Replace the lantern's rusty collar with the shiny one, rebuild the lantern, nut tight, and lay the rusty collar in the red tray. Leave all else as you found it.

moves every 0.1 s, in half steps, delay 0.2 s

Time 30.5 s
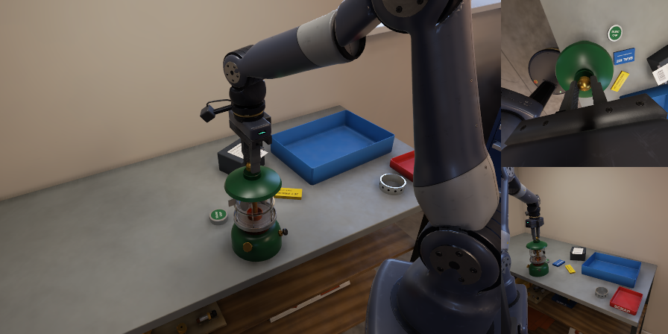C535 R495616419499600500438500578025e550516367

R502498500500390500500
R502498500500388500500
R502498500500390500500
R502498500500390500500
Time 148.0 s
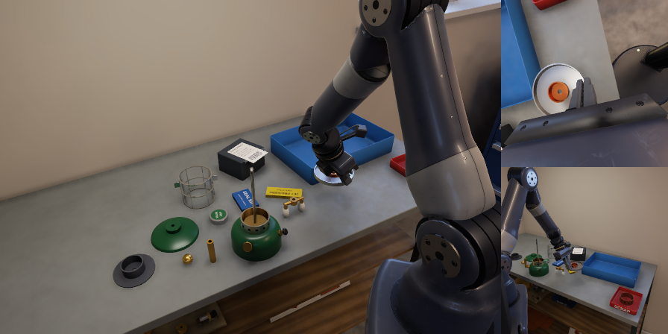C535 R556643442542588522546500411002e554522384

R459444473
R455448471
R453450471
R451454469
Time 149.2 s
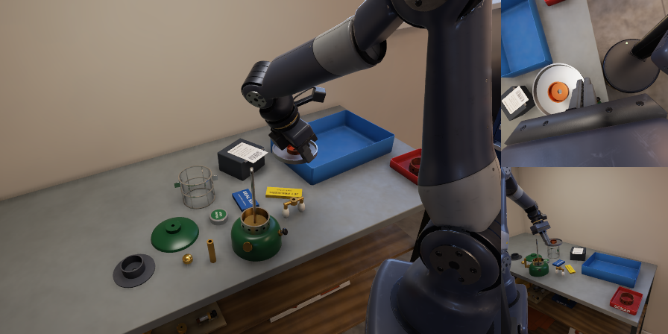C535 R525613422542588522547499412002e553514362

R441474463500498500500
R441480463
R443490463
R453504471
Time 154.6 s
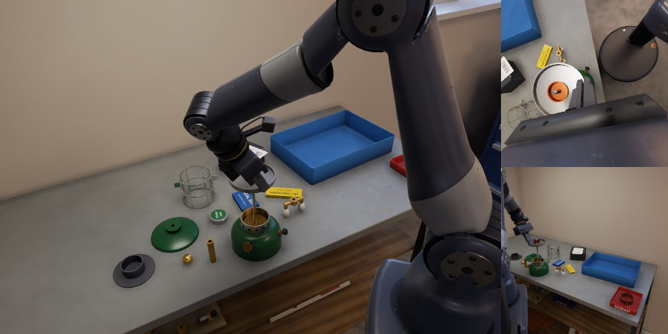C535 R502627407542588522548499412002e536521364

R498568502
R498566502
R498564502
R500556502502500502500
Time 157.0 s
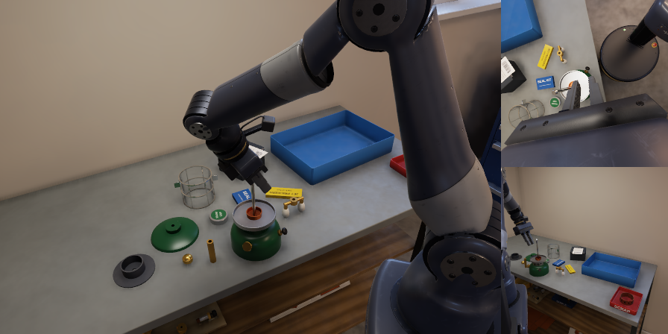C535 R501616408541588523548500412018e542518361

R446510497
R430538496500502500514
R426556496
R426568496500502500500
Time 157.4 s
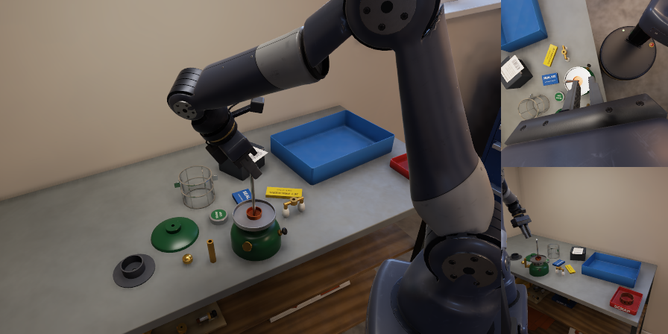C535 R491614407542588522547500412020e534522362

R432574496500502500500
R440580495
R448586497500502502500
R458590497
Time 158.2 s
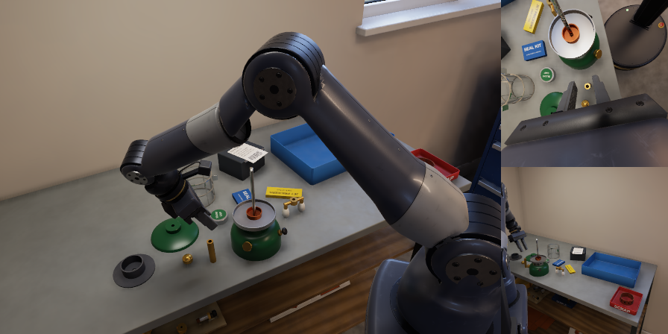C535 R468650405543588521545500411032e507546369

R502512500
hold
hold
hold
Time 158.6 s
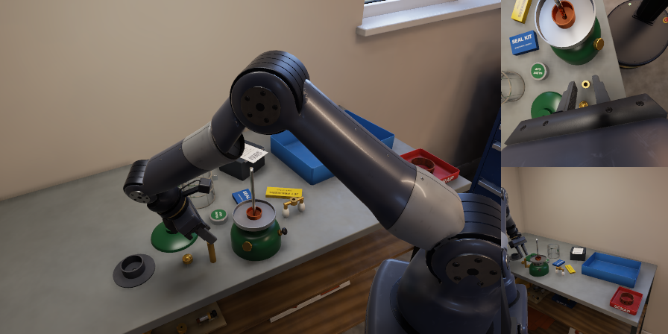C535 R468655405542588521545500411032e505549369

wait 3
R502512500
R502528500
R502540502
R502544502
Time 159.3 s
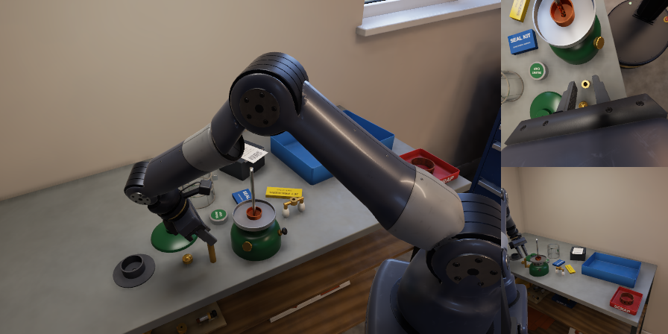C535 R468658405542588521545500411032e504550370

R502532500
R502516500500500500477
R502506500
R502502500
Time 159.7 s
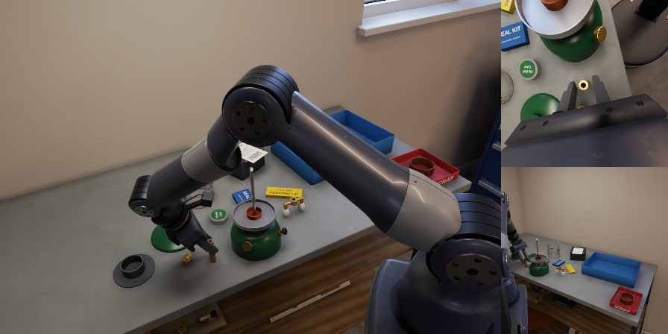C535 R468665405543588521545500411027e502555371

hold
hold
R502486500
R502466500500500500493
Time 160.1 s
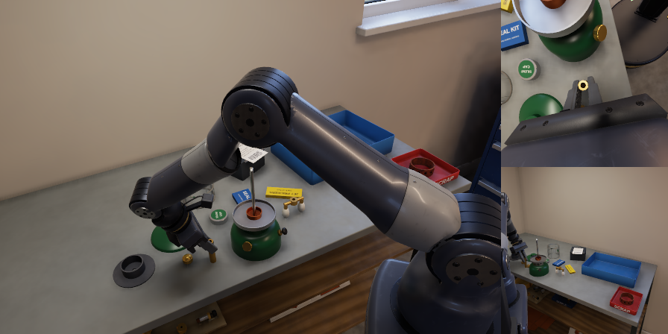C535 R468665405543588521545500411015e501555371

R504438500
R506416500
R510402502
R514394506
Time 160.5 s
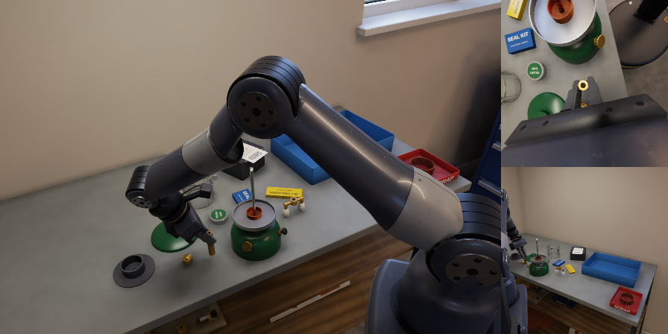C535 R468653405542588521545500411015e506548369

R518394510
R524394511500502500500
R532396513
R540400517
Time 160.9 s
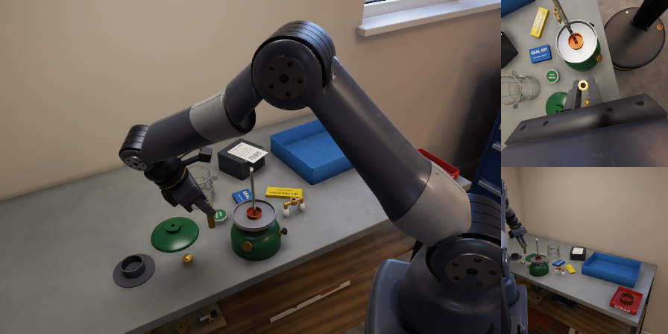C535 R472630407542588521545500411015e516536367

R549404523
R557410527
R565418530500502500500
R569428530
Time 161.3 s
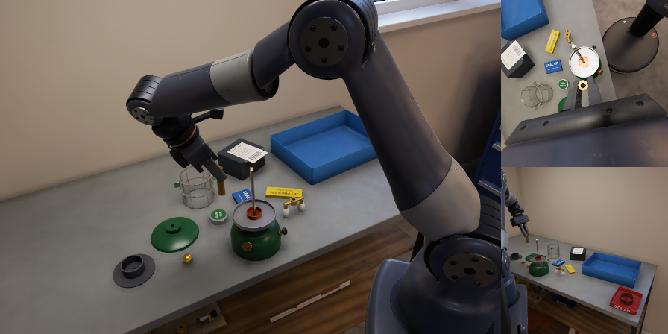C535 R481610412542588521545500410015e528526366

R561454527
R549480523500502498500
R530506515
R512524508
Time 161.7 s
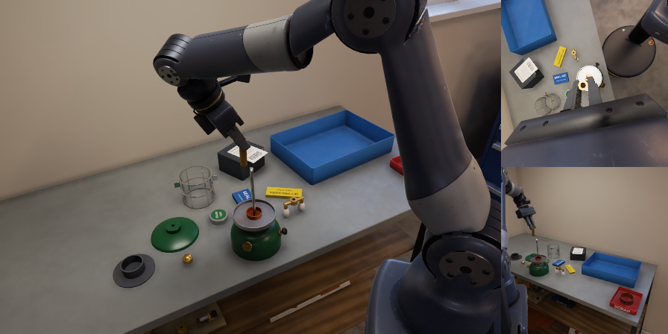C535 R494599418543588520543500410015e539520365

R504520502
hold
hold
hold
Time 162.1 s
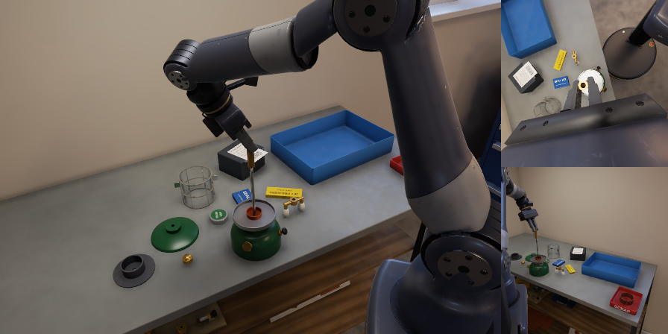C535 R495603419543588520543500410015e538520366

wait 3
R502502500
R502506500
R502508500
R500510500
R500510500
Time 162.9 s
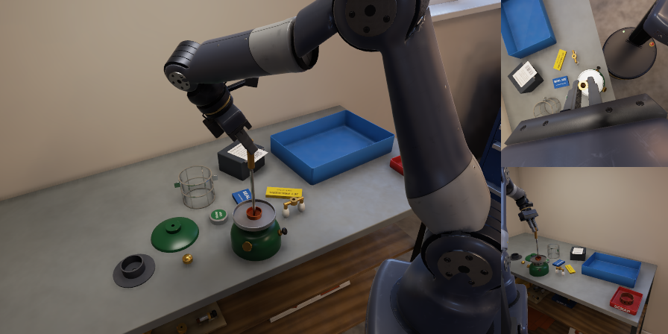C535 R496604419543588520543499410015e538521366

R500512500
R502510502
R504506502
R502504502
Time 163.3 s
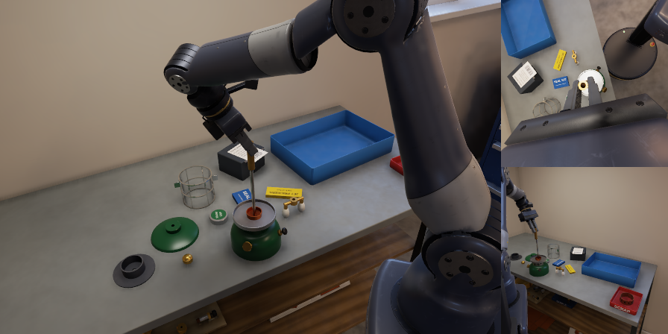C535 R495604419544588521543500410015e538521366

R498502500
hold
R502502498
R506502500500500502500
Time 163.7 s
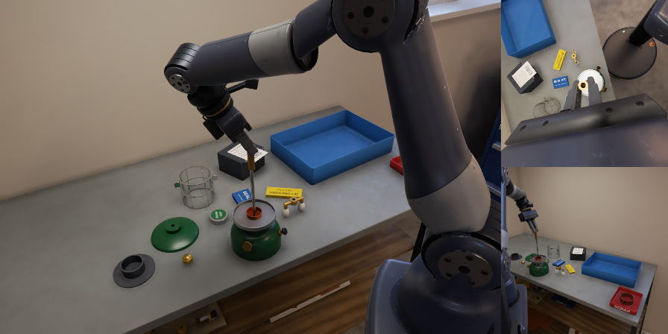C535 R495604419544588520543499410015e538521366

R508500502
R504502504
R496504502
R494504500
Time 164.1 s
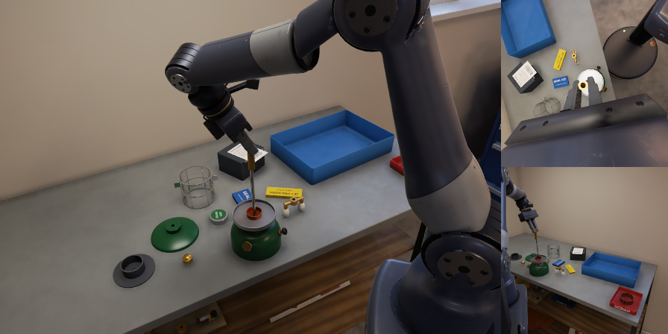C535 R496604419543588520543500410015e538520366

R498506498
R504504498
hold
hold
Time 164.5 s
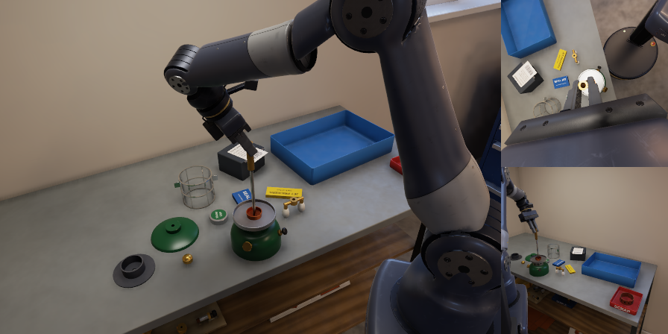C535 R495605419543588521543500410015e538521366

hold
hold
R500500502
R500500500
R504502496
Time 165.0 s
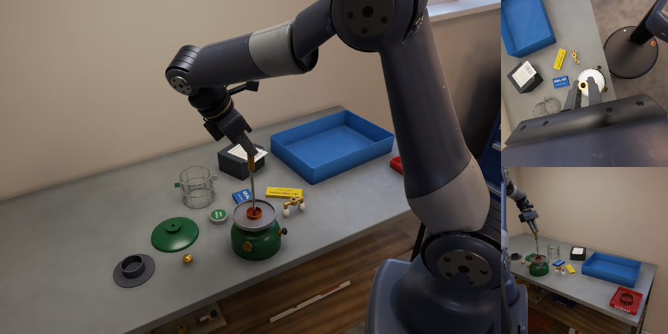C535 R495605419543588520543500410015e538521366

hold
R504502500
R500502504
R498502502
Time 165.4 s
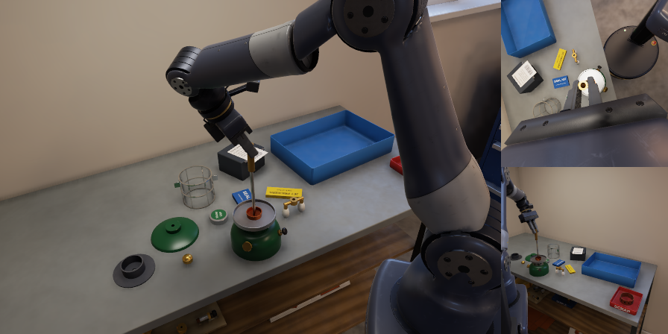C535 R496606419543588521543500410015e538521366

R498502498
R502504494
R502506494
R502506498
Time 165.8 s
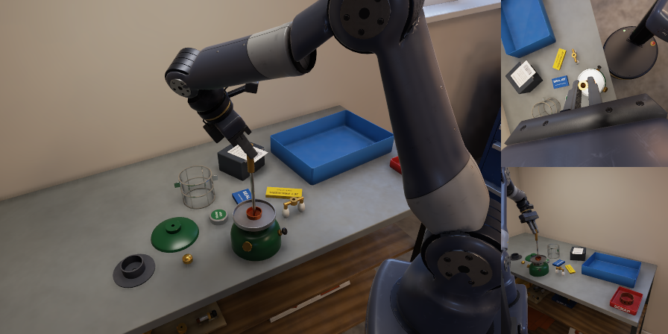C535 R495607419543588521543500410015e537521367

R502506500
hold
hold
hold
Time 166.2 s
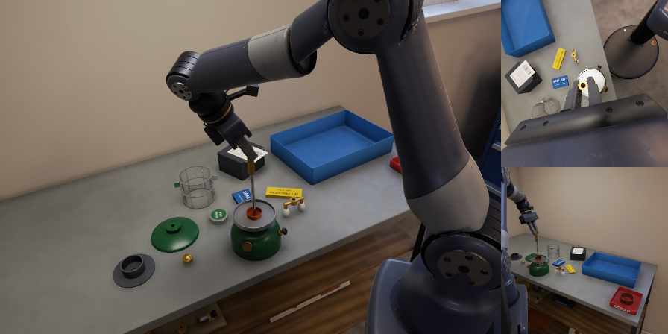C535 R495608419543588520543500410015e537521367

R502510500
R502522500
R502538500
R500552500
R500562500
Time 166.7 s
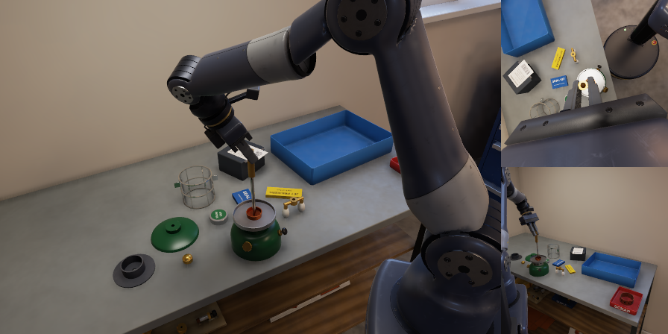C535 R495611419543588520543500410015e535522368

R502566500
R502568500
R502566500
R500560500
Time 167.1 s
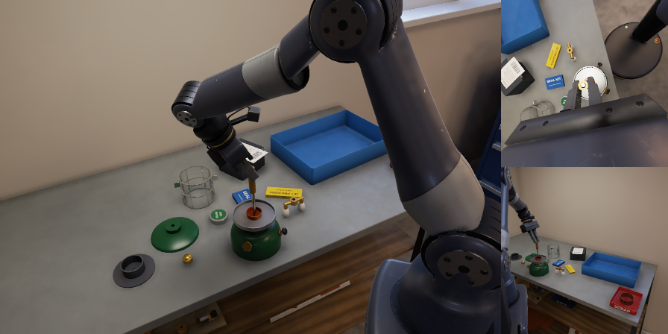C535 R495625419543588520543500410015e530527371

R500554500
R502536500
R502518500
R502506500
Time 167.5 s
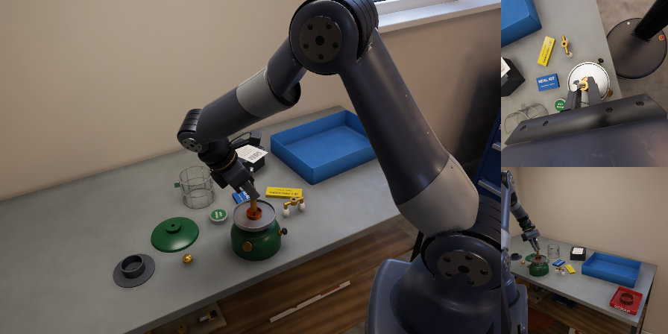C535 R495638419543588520543499410015e525531374

hold
hold
R500498500500500500517
hold
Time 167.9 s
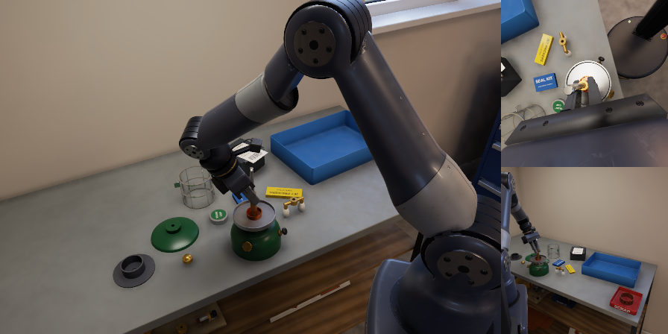C535 R495640419543588520543500410015e525531374

hold
hold
R502496500
R502482500
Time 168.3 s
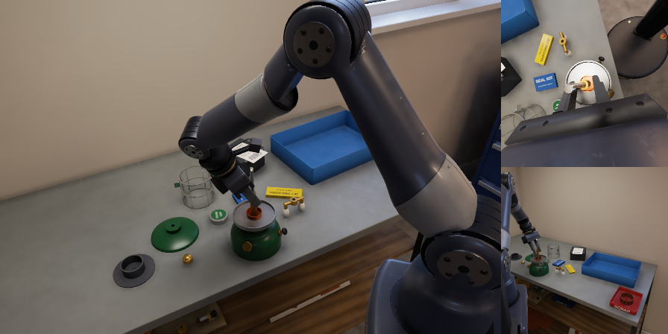C535 R495640419543588520543500410032e525531374

R502464500
R502438498
R504414498
R504402498
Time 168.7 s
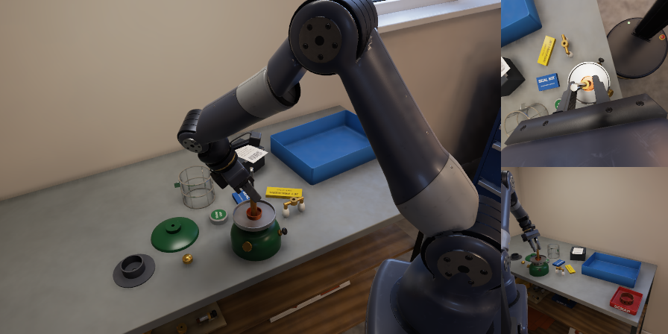C535 R495632419543588520543500410032e528528372

R504402500
R508422504498500502500
R516446512496500506500
R531482527494500514500
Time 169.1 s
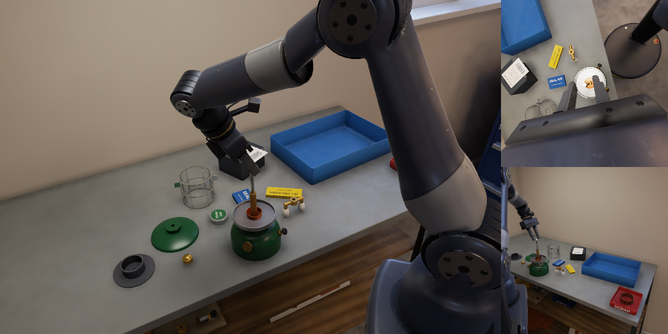C535 R496613420542589520543500410032e536522368

R545514541490500520504
R555538549489500524500
R557550551489500526500
R555558549489500524500
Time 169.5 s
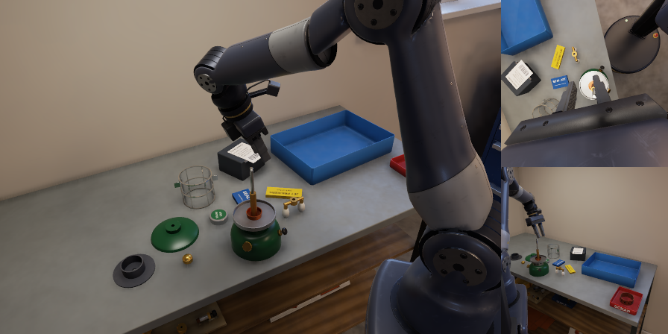C535 R506615429527595512543500410036e545519370

R553566547489500524500
R545572541491500522500
R541578537492500518500
R533582531494500514500
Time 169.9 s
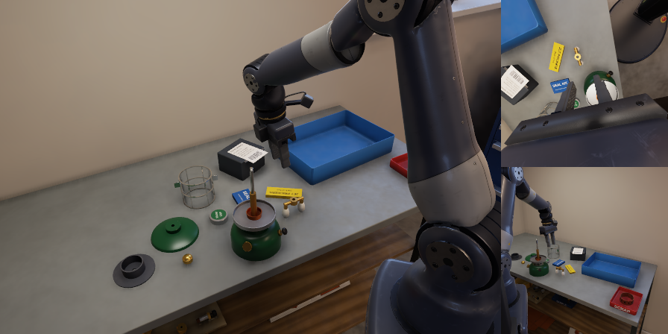C535 R517631439510599504543499410036e550521379

R529588525494500514500
R520594518496500510500
R514590512498500506500
R506570506
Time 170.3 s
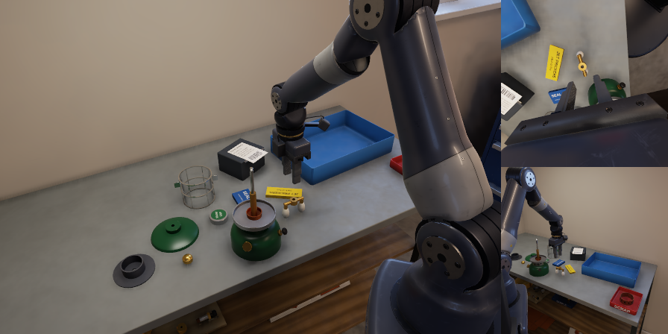C535 R522648443502600500543499410036e549528391

R502544502
R500520498
hold
hold
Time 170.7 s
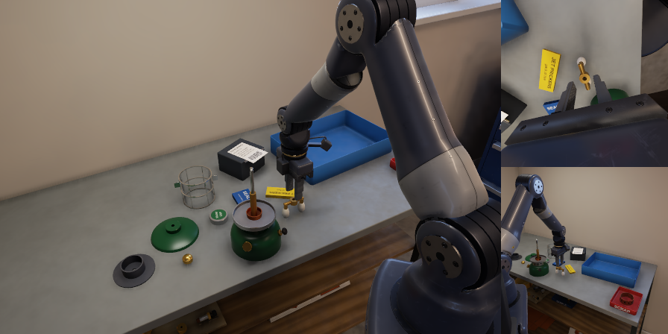C535 R523659444501600500543499410036e547533398

hold
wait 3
R500508500
R500518500
R500526500
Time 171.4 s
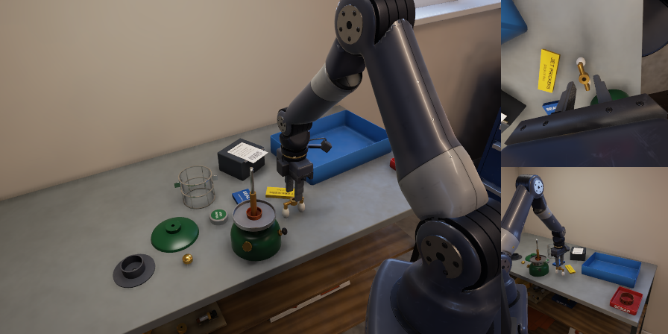C535 R523660444501600500543500410036e547533398

R500528500
R500520500
R502510498500500500480
R502504498
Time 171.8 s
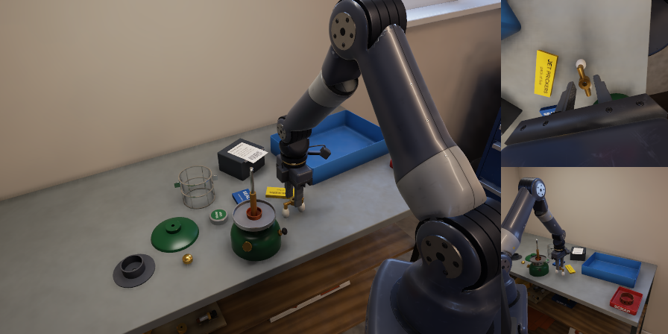C535 R522665444501600500543500410036e545536401

R500502500
R500500500
hold
hold
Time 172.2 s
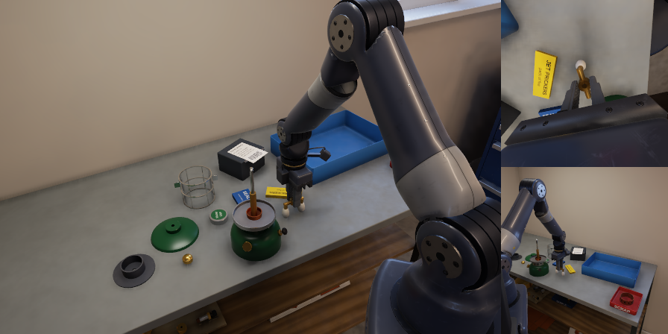C535 R523666444501600500543500410022e545537401

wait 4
R500500498
hold
hold
R500488498
R500470498
R500444498
R500424496
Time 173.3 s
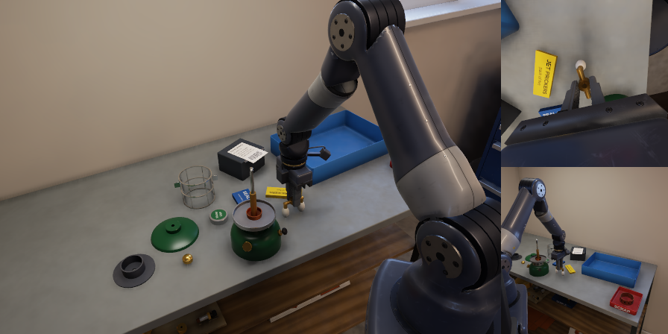C535 R522663444501600500543500410022e546535400

R498408494
R496400492
R492396490
R490398488
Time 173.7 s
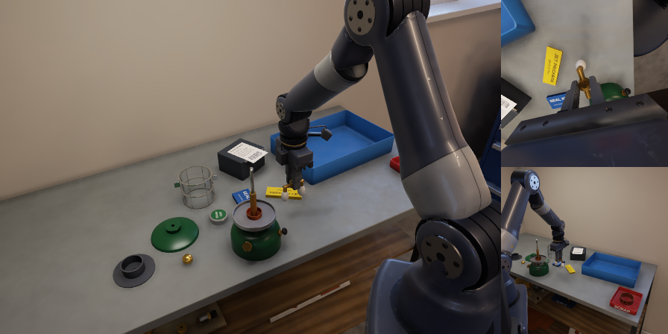C535 R521641443501600500543500410022e550526389

R486400484
R479404478
R473406473
R467408469
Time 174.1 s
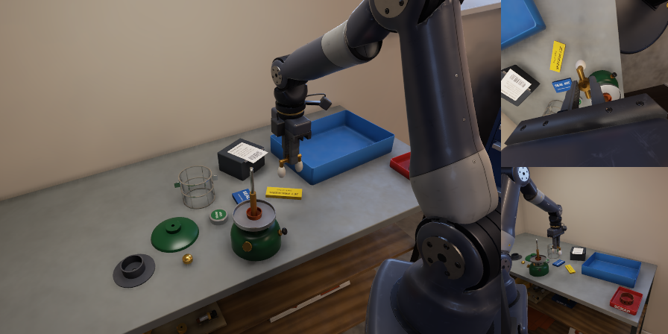C535 R517620439501600500543500410022e555519378

R457418461
R449426453
R443442445
R437456442
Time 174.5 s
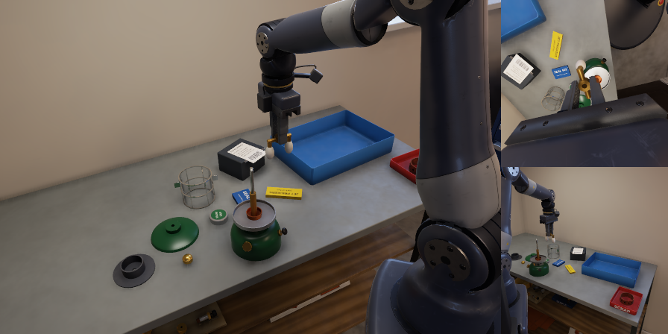C535 R507602430501600500543500410022e557515368

R441478447
R453500457
R471526475
R486546488
